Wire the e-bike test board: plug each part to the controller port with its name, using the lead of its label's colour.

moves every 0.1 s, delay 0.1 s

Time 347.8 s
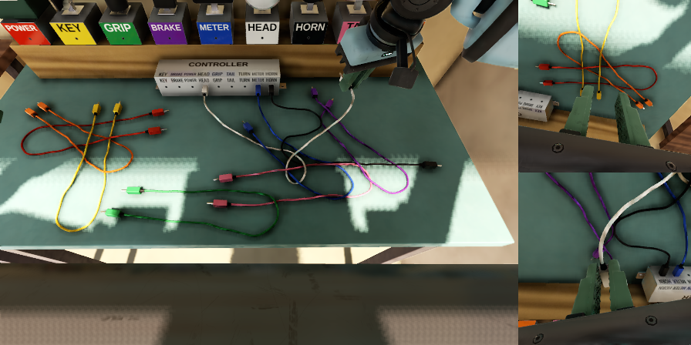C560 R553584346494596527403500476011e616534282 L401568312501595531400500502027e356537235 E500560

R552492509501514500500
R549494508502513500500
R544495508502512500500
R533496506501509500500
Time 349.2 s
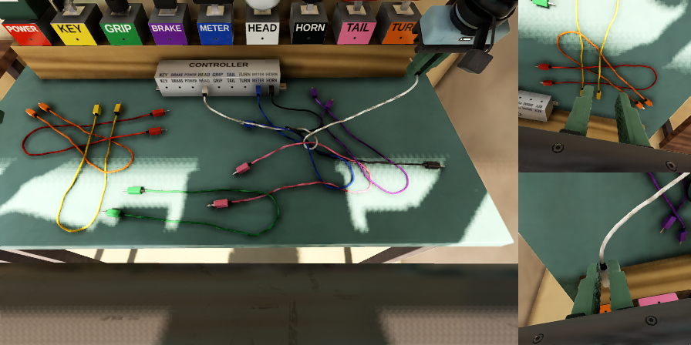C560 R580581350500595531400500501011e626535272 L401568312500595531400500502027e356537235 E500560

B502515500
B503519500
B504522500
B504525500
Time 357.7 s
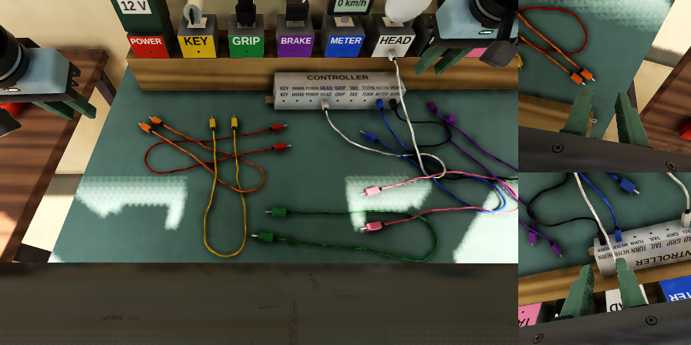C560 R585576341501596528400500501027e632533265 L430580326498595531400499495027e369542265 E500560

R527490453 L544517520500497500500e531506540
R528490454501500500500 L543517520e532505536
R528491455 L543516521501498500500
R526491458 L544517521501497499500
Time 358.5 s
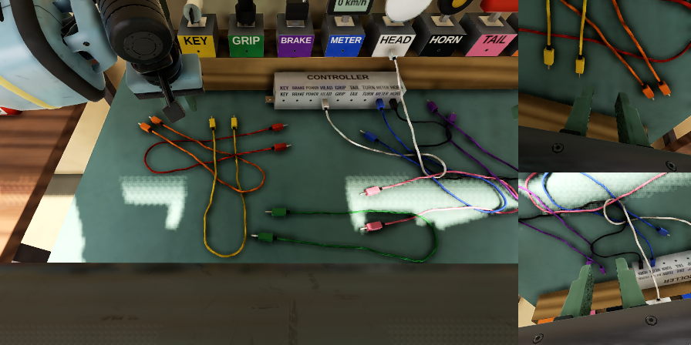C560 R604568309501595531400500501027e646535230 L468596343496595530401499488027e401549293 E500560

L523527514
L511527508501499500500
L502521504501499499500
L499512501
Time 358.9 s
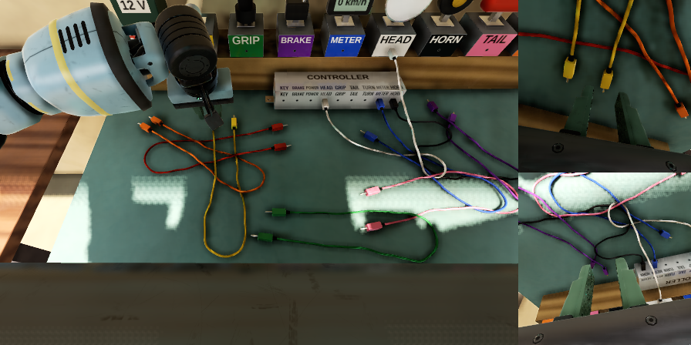C560 R605568308501595531400500501027e647535229 L474606347495595530401499485027e408555295 E500560

hold
hold
R500500500 L500500500
L500501500
L500507500
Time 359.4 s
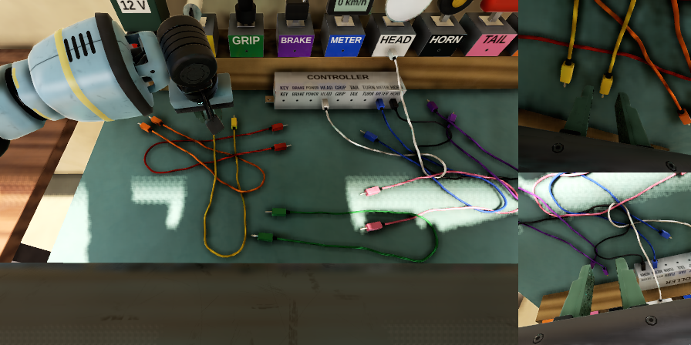C560 R605568308501595531400500501027e647536229 L474607347495595531401500485027e408555294 E500560

L500514500500499500500
L500516500
L501514500500499500500
L500511500
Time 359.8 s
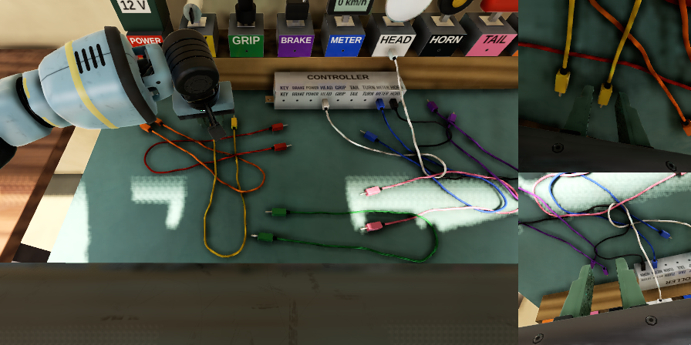C560 R605568308501595531400500501027e647536229 L474613347495595530401500484027e409559294 E500560

L500507500
L500504500
L500502500500500500473
hold
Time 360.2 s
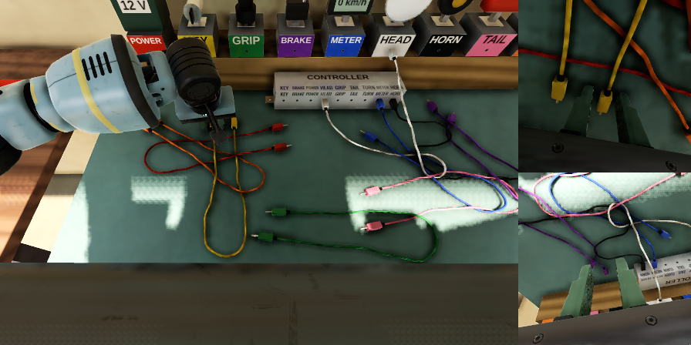C560 R605568308501595531400500501027e647536229 L474615347494595531401499483023e409559294 E500560

hold
hold
hold
hold
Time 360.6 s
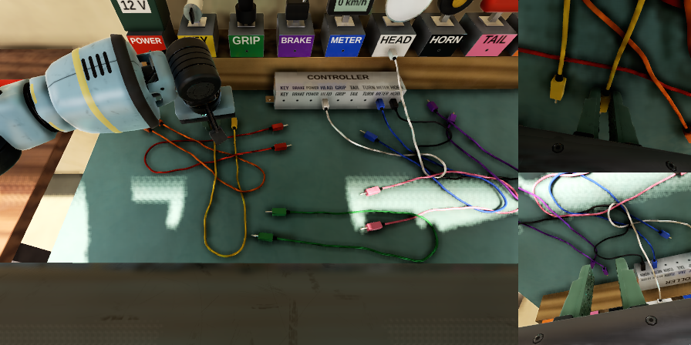C560 R605568308501595531400500501027e647536229 L474615347494595531401499483011e409559294 E500560

hold
L501492500e499492502
L501480500500501500500
L499465501500503500500
L498457500500505500500
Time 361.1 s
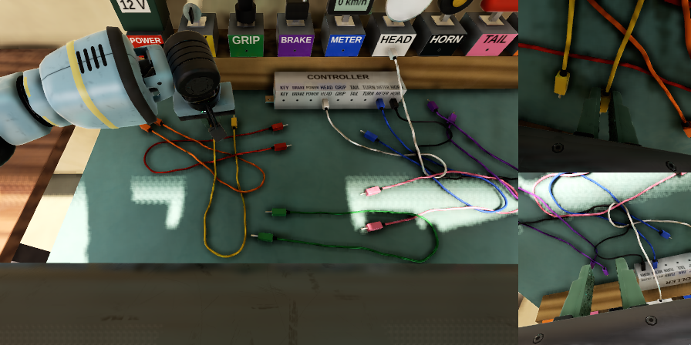C560 R605568307501595531400500501027e647535229 L474609347495595531401499484011e408555294 E500560

L494450501500506500500
L490450504500506500500e492473500
L486458516500507500500
L485471528500507501500
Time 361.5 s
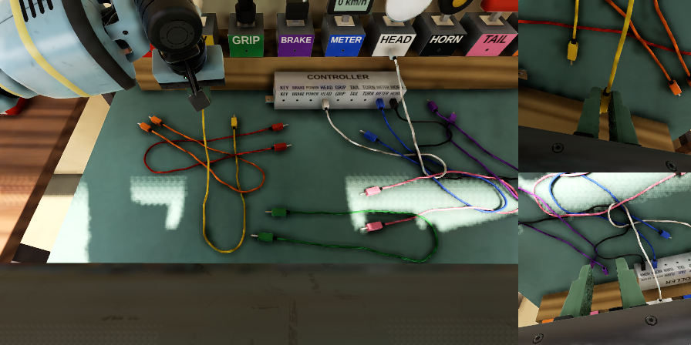C560 R605568308501595531400500501027e647535229 L471588348498595531400500493011e405545295 E500560

L489492537500505500500
L496507540501503500500
L499512534501502500500
L500509525
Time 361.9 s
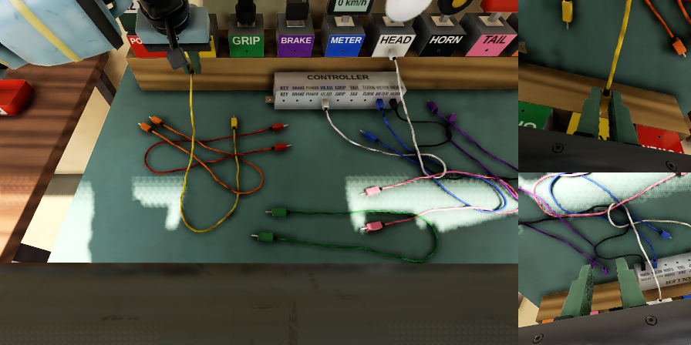C560 R605568308501595531400500501027e647536229 L467586363500595531400500500011e410544297 E500560

L500504513
hold
hold
hold
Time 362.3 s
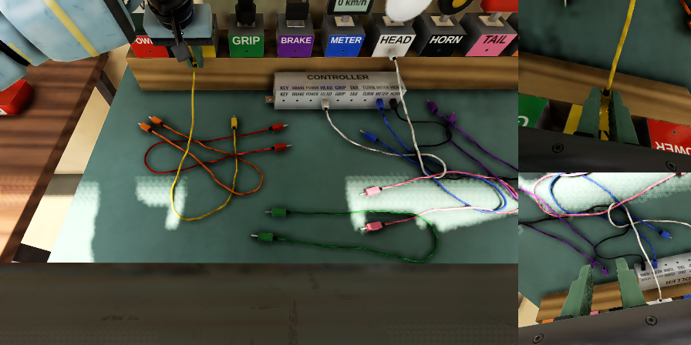C560 R605568308501595531400500501027e647536229 L467588368500595531400500501011e412545298 E500560

L500501502
L500502505
L501502506
L501500507
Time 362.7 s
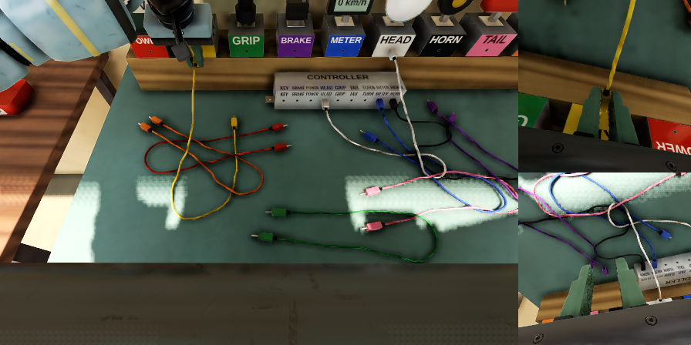C560 R605568308501595531400500501027e647536229 L467588370500595531400500501011e413545298 E500560

L500500509
L499500510
L500501508
L500501506501499500500
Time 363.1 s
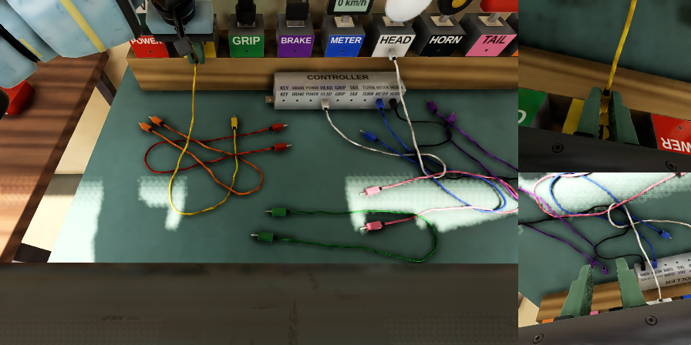C560 R605568308501595531400500501027e647536230 L467588372500595530400500501011e416544299 E500560

hold
hold
L500501511503500500500
L501502517504500500500e507497502
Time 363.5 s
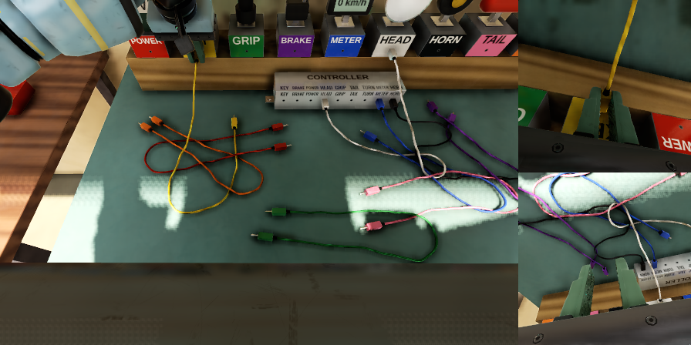C560 R605568308501595531400500501027e647536229 L467588373499595531400499500011e417544299 E500560

L500502519505500500500
L500502521
hold
L500502515
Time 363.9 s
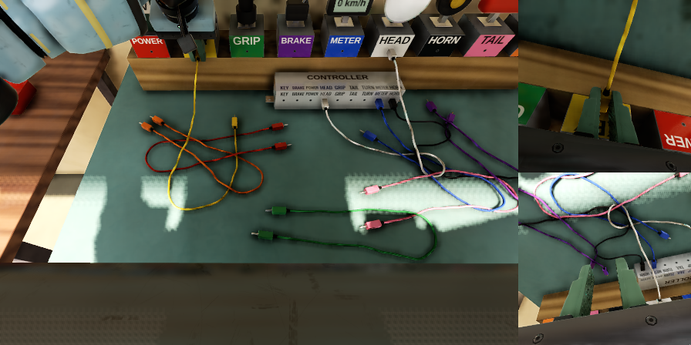C560 R605568308501595531400500501027e647536230 L467588376498595532400498500011e419544301 E500560

L500501506502500499500
L500500496500500499500
L501500495499500499500
L501500495
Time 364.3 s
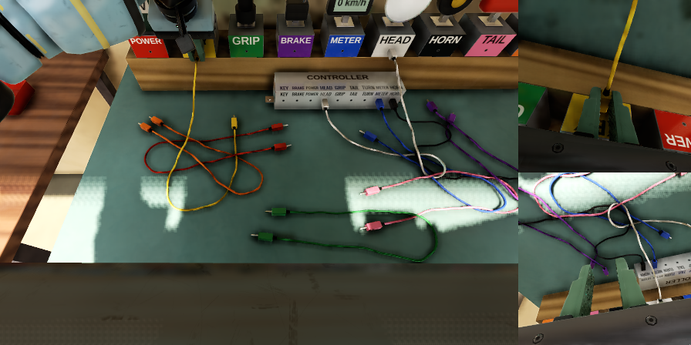C560 R605568308501595531400500501027e647535229 L467588373499595532400499500011e416544298 E500560

hold
hold
L501500499
L501500503498501500510
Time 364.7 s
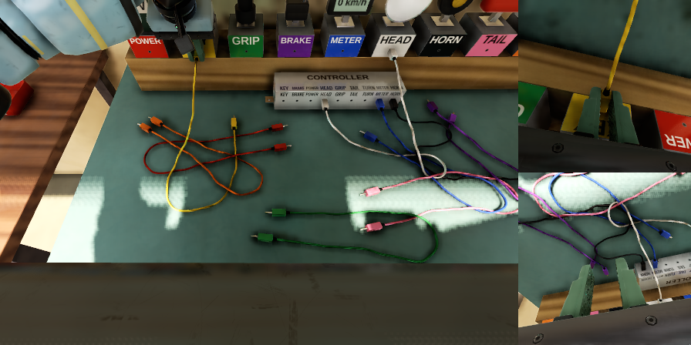C560 R605568308501595531400500501027e647535229 L467588374499595532400500500011e417544299 E500560

L501500503499501500509
hold
L500500501
hold
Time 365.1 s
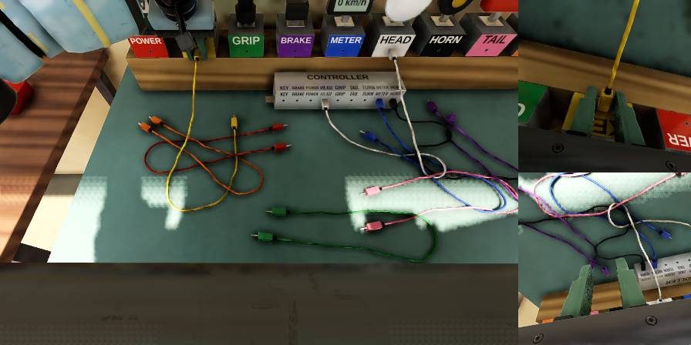C560 R605568308501595531400500501027e647536229 L467588375500595531400500501020e418544299 E500560

hold
hold
L500491496
L500482491
L500480482499503501500
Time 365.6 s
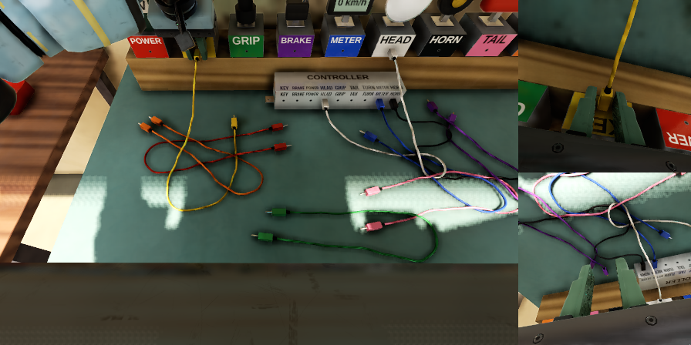C560 R605568308501595531400500501027e647536229 L467587374500595531400499501020e417543299 E500560

L499484473498506501500e481492494
L501490468498512501500e478495493
L504495468498516501507e482499494
L511501470497518501500e489502496
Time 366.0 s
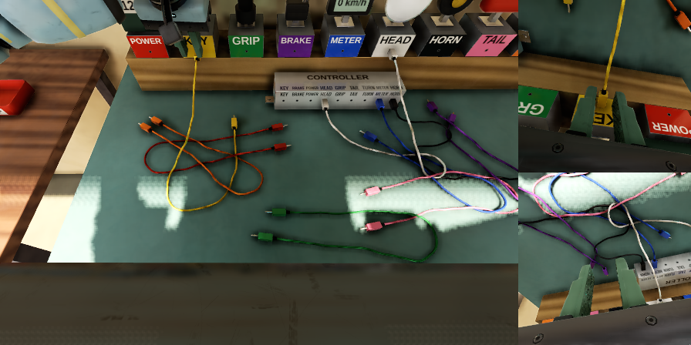C560 R605568308501595531400500501027e647536229 L468579362502596529401498514020e408540296 E500560

L518503474497518501500
L522505477497518501500
L524504479498518500500
L525506481498518500500
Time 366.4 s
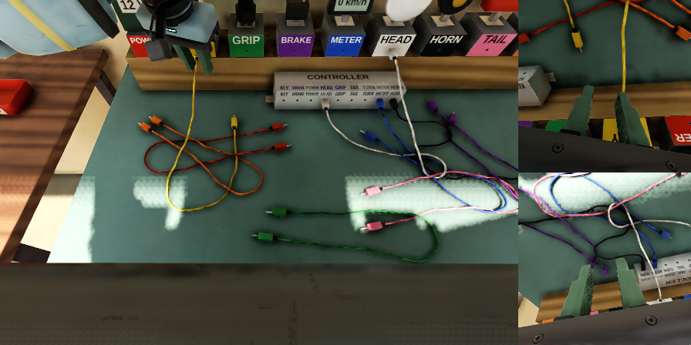C560 R605568308501595531400500501027e647535229 L475580352508597524408498539027e408541296 E500560

L526509483498519500500
L527512484499519500500
L527515484499518499500
L527515485500518499500
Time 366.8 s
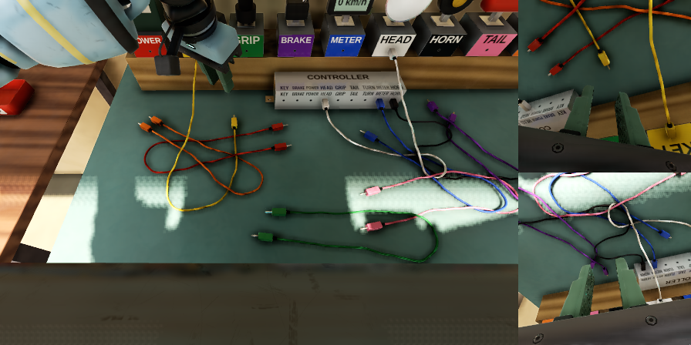C560 R605568308501595531400500501027e647535229 L487584344514597519422499563027e413545298 E500560

L527515485500518499500e512506503
L527513485500518499500
L526512486500518498500
L526513486500518498500
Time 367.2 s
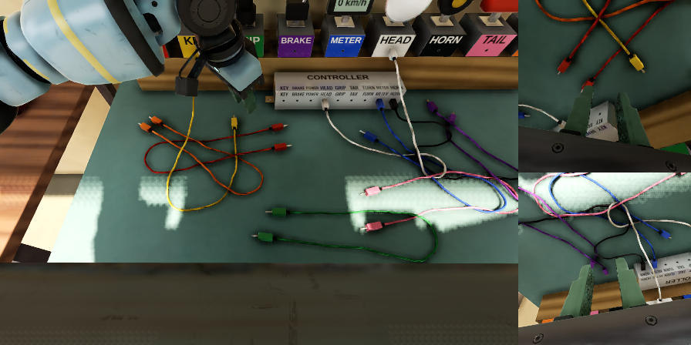C560 R605568308501595531400500501027e647536229 L498591338520597514442500582027e418548299 E500560

L526514486501518498500
L526515486501518498500
L524517487501518498500
L518519492502516498500
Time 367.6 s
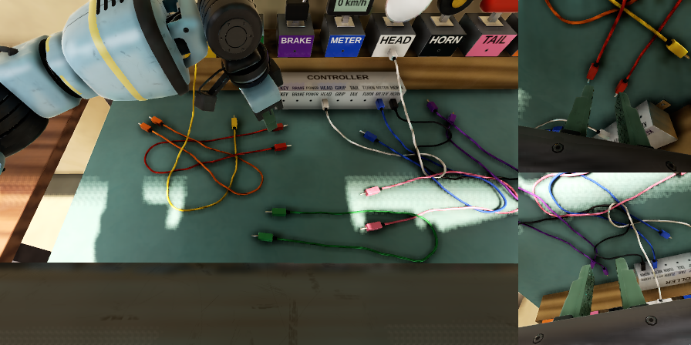C560 R605568308501595531400500501027e647536229 L509597332526596509466501594027e424553300 E500560

L511521496502514498500
L504521500501510498500
L501518501501505499500
L499510501501502499500e499502500
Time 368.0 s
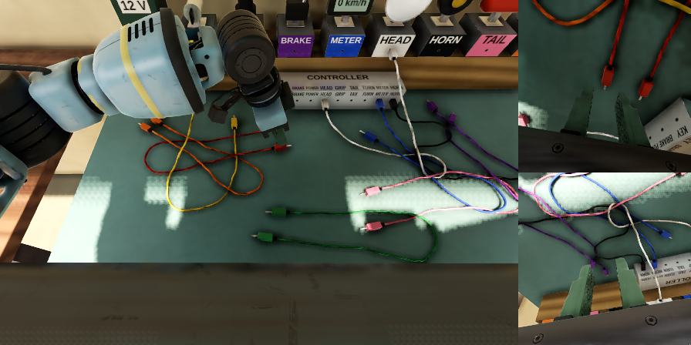C560 R605568308501595531400500501027e647536229 L513606330530595505484500599027e426558299 E500560

hold
hold
L500500500
L500501501500499500500
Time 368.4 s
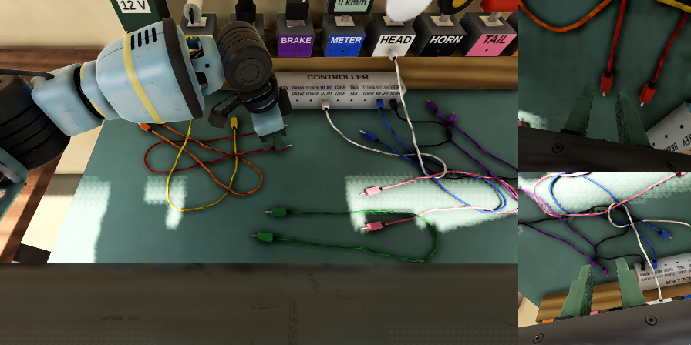C560 R605568308501595531400500501027e647536229 L513607330530595506485499599027e425558299 E500560

L500508500499496500500
L500514499499494500500
L500516499500495500500
L500514500500497500500
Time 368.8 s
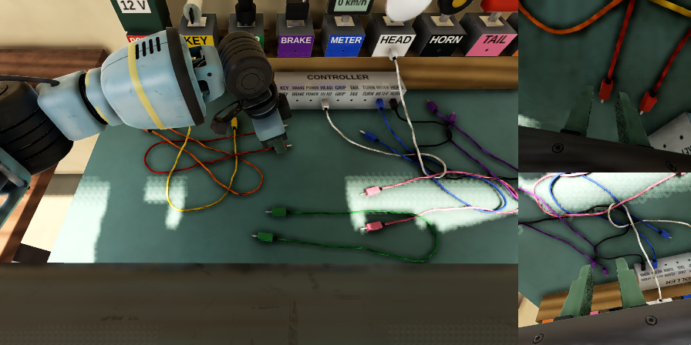C560 R605568308501595531400500501027e647535229 L513612330530595507479499598027e425560298 E500560

L500511500
L500507500
L500504500
L500502500500500500473
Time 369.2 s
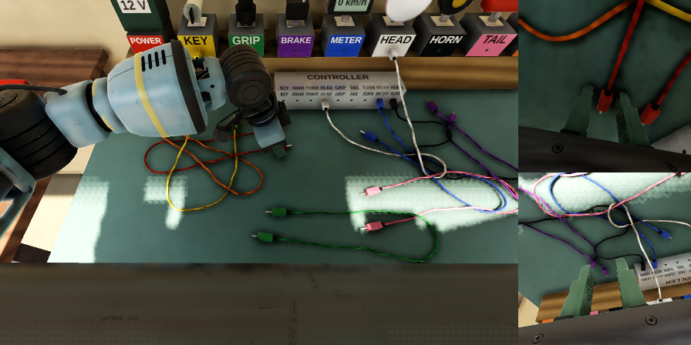C560 R605568308501595531400500501027e647536229 L513615330530595507478500597027e425562298 E500560

hold
hold
hold
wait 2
L500492500
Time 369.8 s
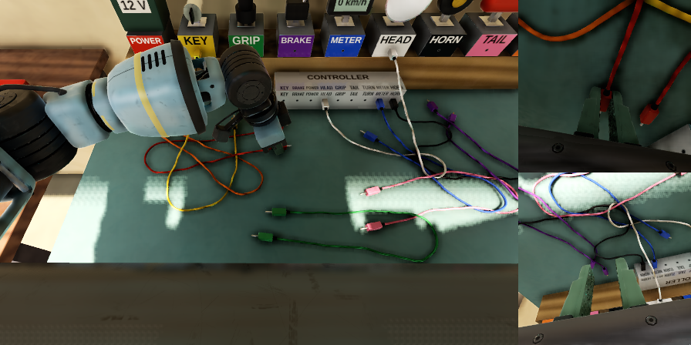C560 R605568308501595531400500501027e647536229 L513615330530595507477500597011e425562298 E500560

L500481500500498501500
L497468501500492501500
L493464501499487502500
L482464505499483502500e490477503
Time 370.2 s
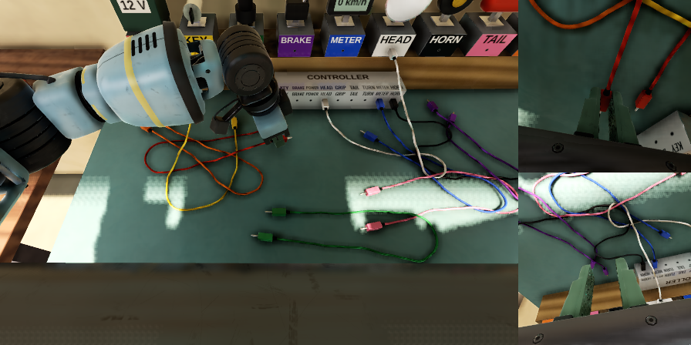C560 R605568308501595531400500501027e647535229 L512604331527596510467499594011e424556299 E500560

L472470507499482502500
L463476509500481502500
L459480510500481502500
L458478511500481501500
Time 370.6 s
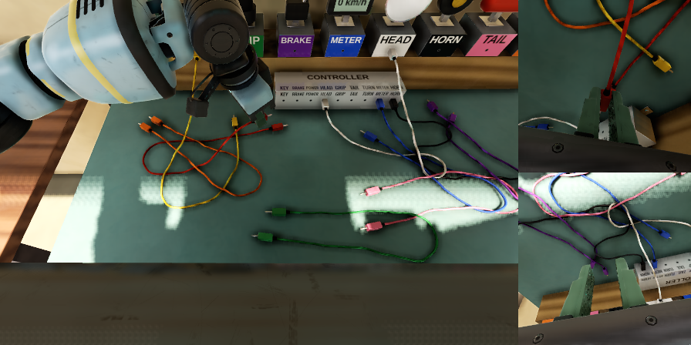C560 R605568308501595531400500501027e647536229 L497592334521596517442498582011e414550298 E500560

L457476511500481501500
L456478512500481501500e472485490
L457483512501481500500
L457488512501481500500
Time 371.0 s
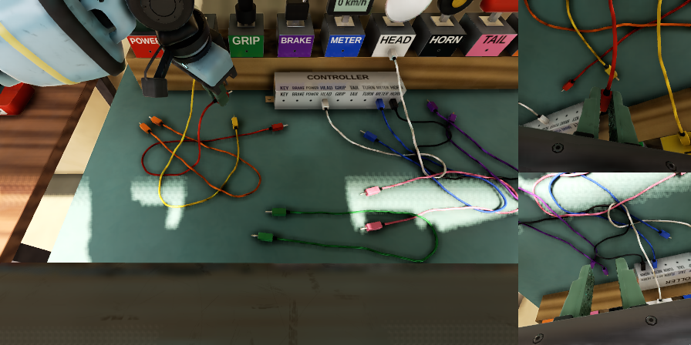C560 R605568308501595531400500501027e647536229 L479583340515596523422498562011e402544294 E500560

L456492512501481500500
L457496512502481500500
L456499513503481500500
L457501515503481499500e478499485
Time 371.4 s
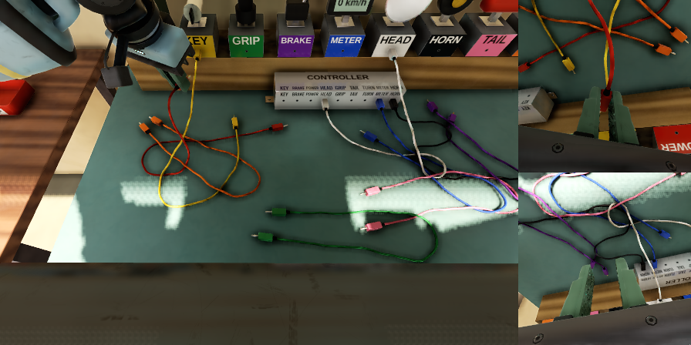C560 R605568308501595531400500501027e647536229 L460581345508595529407497537011e392544288 E500560

L459503518503481498500e482499487
L463505523503481498500
L467509529503482498500
L476511534503485499500
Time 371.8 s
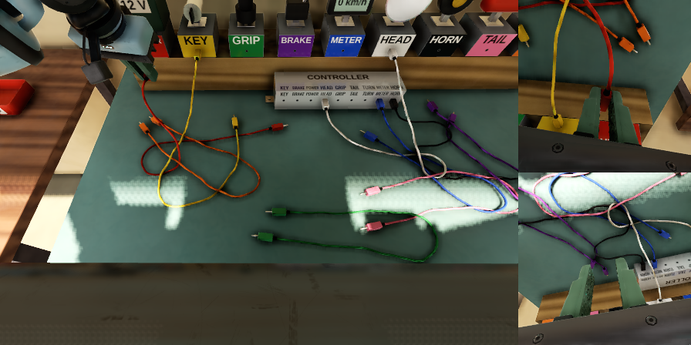C560 R605568308501595531400500501027e647536229 L444583355502594534401499510011e387544284 E500560

L485512535503490499500
L494510530502495500500
L498507523501498500500
L500503512
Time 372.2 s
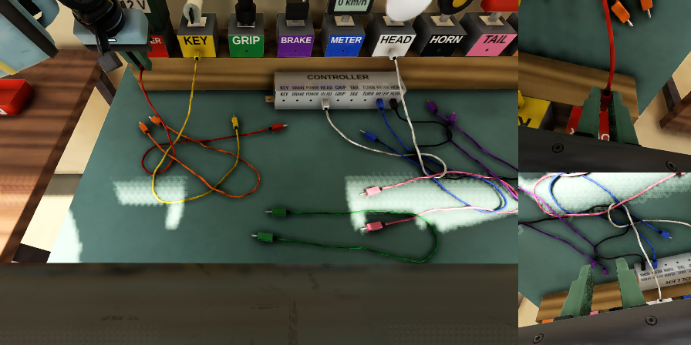C560 R605568308501595531400500501027e647535229 L439587367499593536400499500011e392546287 E500560

L500501504
hold
hold
L501500504
L501501507
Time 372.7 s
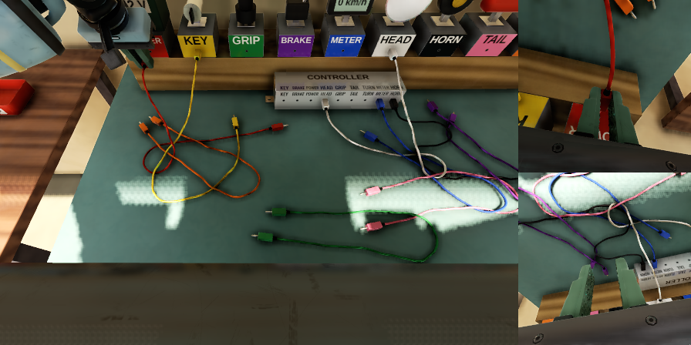C560 R605568308501595531400500501027e647535229 L439588368499593537400499500011e393547288 E500560

L500500507
L500500507
L500499509
L500500510
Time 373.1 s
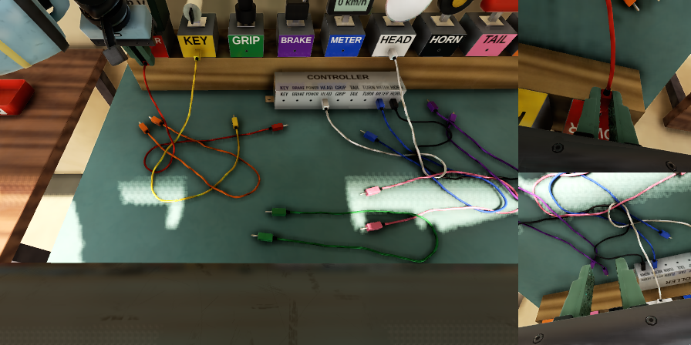C560 R605568308501595531400500501027e647536229 L440588371499593536400499500011e395547290 E500560

L501500508e504496503
hold
hold
hold
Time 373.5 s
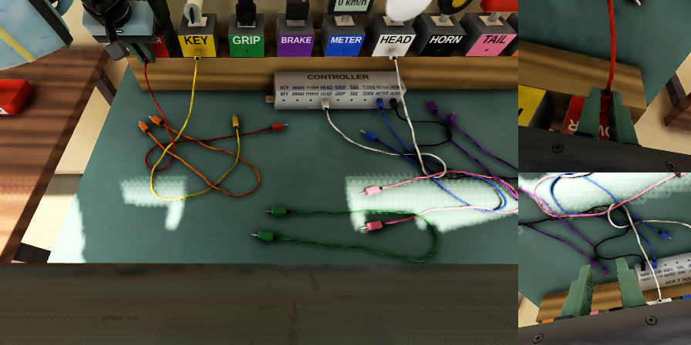C560 R605568308501595531400500501027e647536229 L439588373499593535400499500011e396545291 E500560

L501500511503500500500
L500501517504500500500
L500501519505501499500
L500501521506501499500
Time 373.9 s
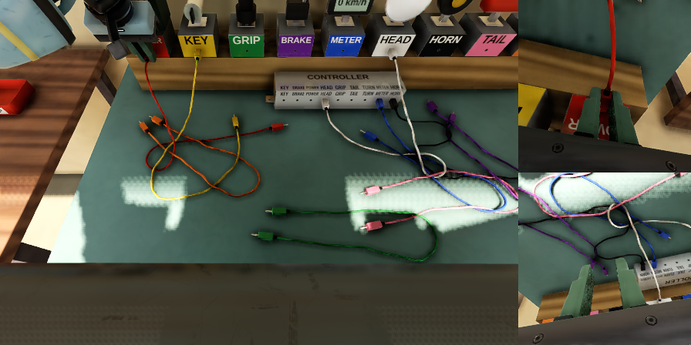C560 R605568308501595531400500501027e647536230 L439588375499593536400498500011e398546292 E500560

L500501520
L500501515
L500500506502500500500
L500500497500500500500
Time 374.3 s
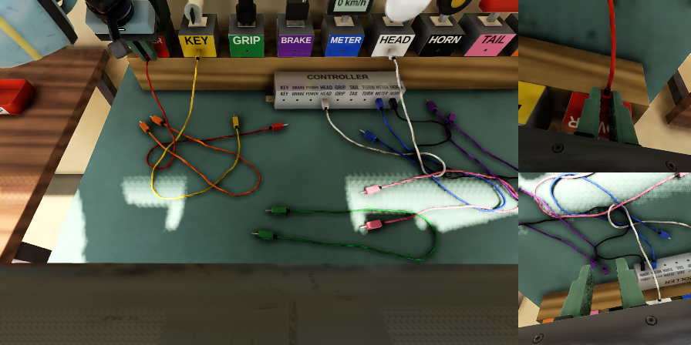C560 R605568308501595531400500501027e647536230 L439588376499593537400499500011e398546292 E500560

L501500495499500500500
hold
L501500496
hold
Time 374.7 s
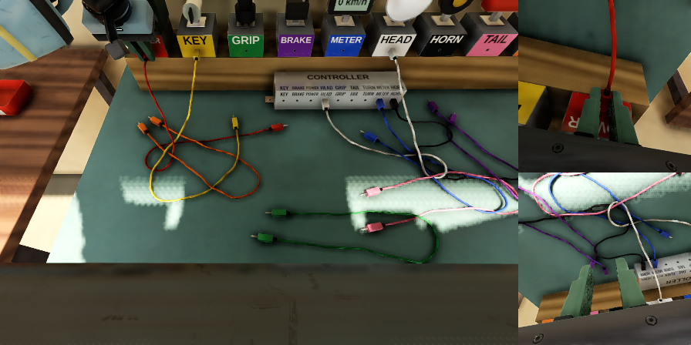C560 R605568307501595531400500501027e647535229 L439588374499593536400499500011e397546290 E500560

hold
L501500500
L501500503499500499510
L501500504499500499509
hold
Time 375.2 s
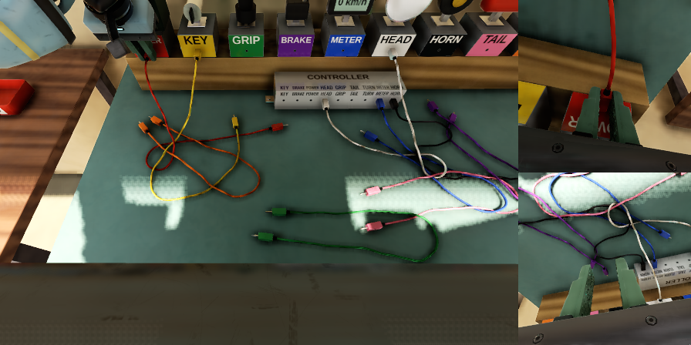C560 R605568308501595531400500501027e647536229 L439588375499593536400499500020e398546291 E500560

L500500500
hold
hold
hold
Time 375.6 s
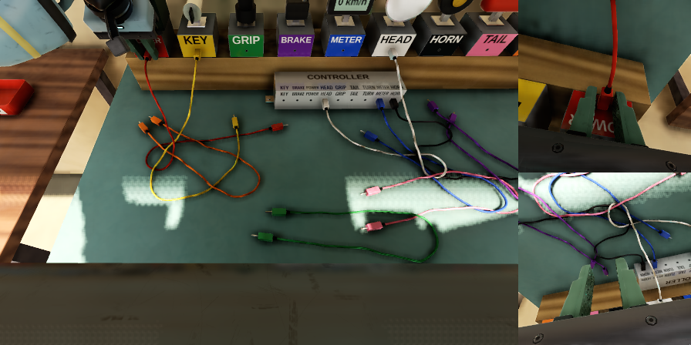C560 R605568308501595531400500501027e647535229 L439588375500594535400500500020e398546291 E500560

R492503503499504501500 L500491497
R482505507499507501500 L500483491
R472508510498511501500e493494531 L499480479
R465511513498514501500e489493539 L498482467
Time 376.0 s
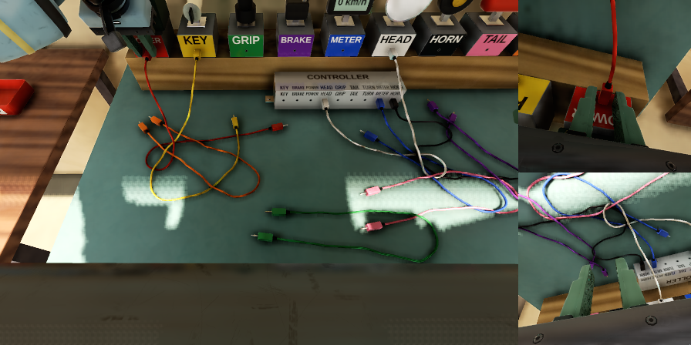C560 R600569310502595530400499508027e645535237 L439583373500594535400500500020e395543290 E500560

R460513515498516501500e484494546 L494486458499500500500
R457514516498517501500e480495549 L488492453498501500507
R456513517498518501500 L480492453
R456512517498518500500 L474492456499500500500e467495468
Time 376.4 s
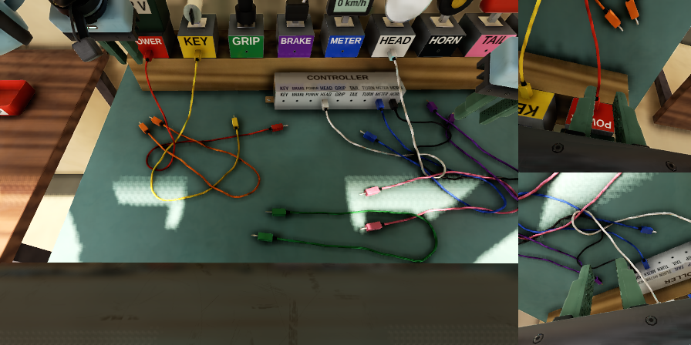C560 R583575316507596525405499532027e637532257 L436577355500594535400499501027e382543280 E500560

R455513517498518500500 L470492457498500500500e467493464
R456514517499518500500 L469492459
R457515516500518500500 L468493460498500500500
R456513516500518500500 L468492460498500500500
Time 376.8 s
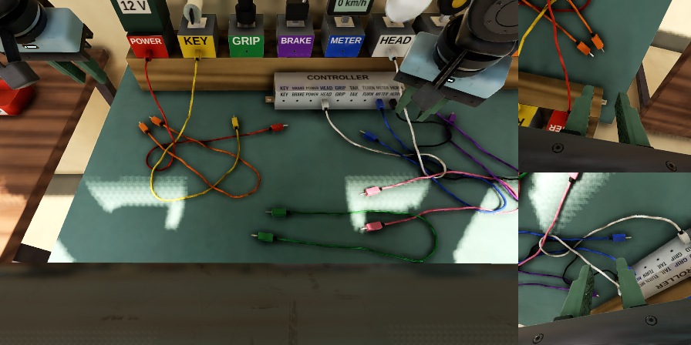C560 R564581324514597520417500556027e621533277 L423574337500594534400500501027e368541264 E500560

R455513516500518500500 L467492460
R456513517500518500500e453502531 L467493461498500500500
R456514517500518499500 L470493464
R457514517501518499500 L474493468
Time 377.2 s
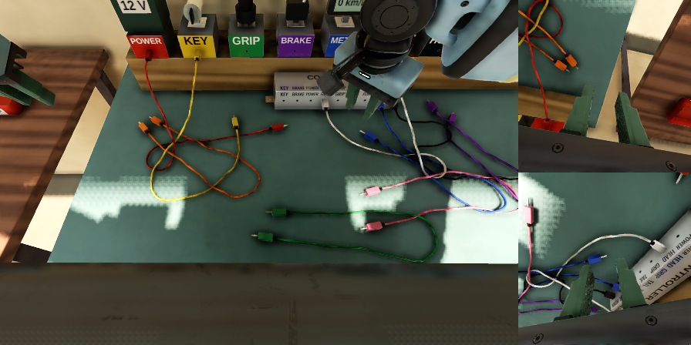C560 R545587331520597515436501576027e601534291 L409571320500595532400500501027e359539245 E500560

R456515516501517499500 L479495476499501500500
R457514516501517499500 L485497483
R457516516502518498500 L492498491499500500500
R459518516502517498500e445508508
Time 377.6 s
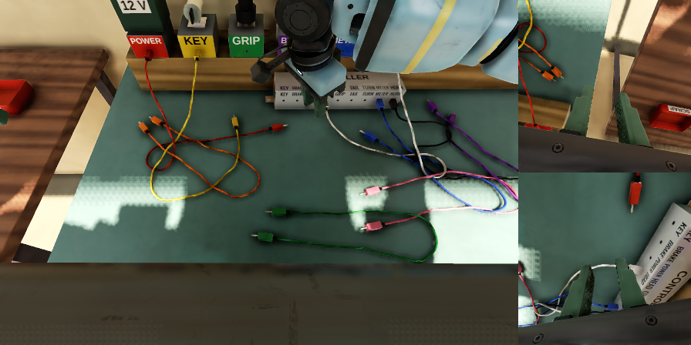C560 R526593338525596509458502591027e578539299 L401568311500595531400500502027e356537234 E500560

R466522513502515498500
R475524509502514498500
R486524504501510499500
R495521501501505500500
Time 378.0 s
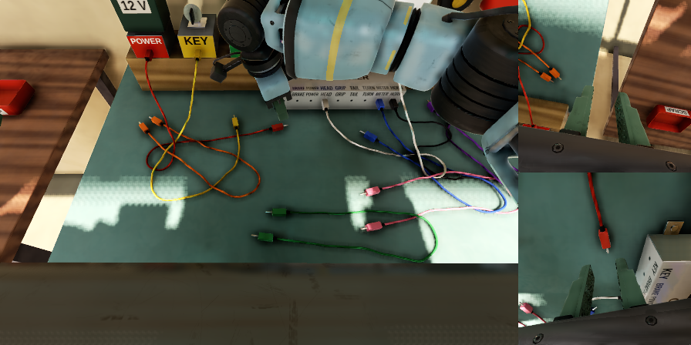C560 R513603343530595505480502598027e561544300 L401568311500595531400500502027e356537234 E500560

R500512500
hold
hold
hold
